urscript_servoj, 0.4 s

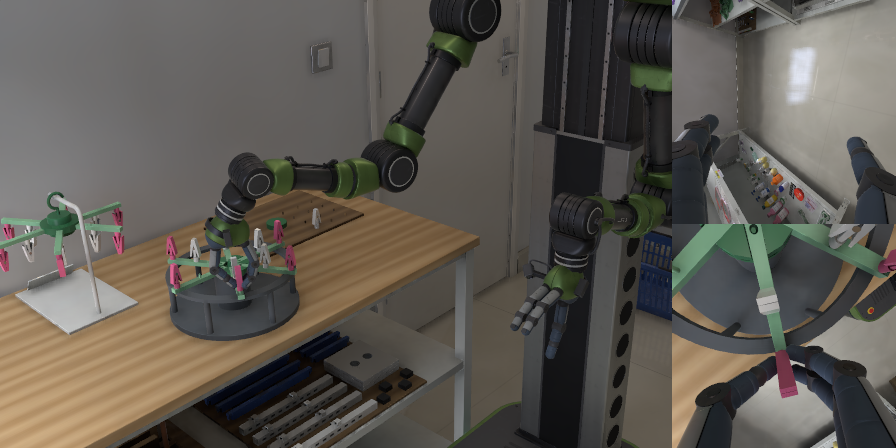R joints 12 29 77 -13 -75 -156, 668 -355 140, -7 8 -99, -81 58 11, 5, tips 0 -11 144, 12 10 146, -12 11 146. L joints 0 -20 130 0 -105 0, 431 221 124, 71 0 -71, -71 0 -71, 126, tips 0 75 145, 12 -74 147, -12 -74 147. Torso joints 695. Base. Camera 1574 922 955, -62 -67 -41, -71 70 -5
servoj([0.2016, 0.5138, 1.3476, -0.2204, -1.3100, -2.7155]) # right
rq_move(245) # right
set_thumb([0.000, -0.011, 0.144]) # right
set_index([0.012, 0.010, 0.146]) # right
set_middle([-0.012, 0.011, 0.146]) # right
servoj([-0.0036, -0.3521, 2.2689, -0.0033, -1.8270, 0.0063]) # left
rq_move(0) # left
set_thumb([0.000, 0.075, 0.145]) # left
set_index([0.012, -0.074, 0.147]) # left
set_middle([-0.012, -0.074, 0.147]) # left
set_torso([0.695])
set_base([0.000, 0.000, 0.0000])

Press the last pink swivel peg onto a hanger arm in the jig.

servoj([0.2025, 0.5106, 1.3361, -0.2206, -1.2963, -2.7132]) # right
rq_move(255) # right
set_thumb([0.000, 0.003, 0.137]) # right
set_index([0.012, -0.004, 0.140]) # right
set_middle([-0.012, -0.004, 0.139]) # right
servoj([-0.0038, -0.3512, 2.2682, -0.0034, -1.8276, 0.0065]) # left
set_base([0.000, 0.000, 0.0001])
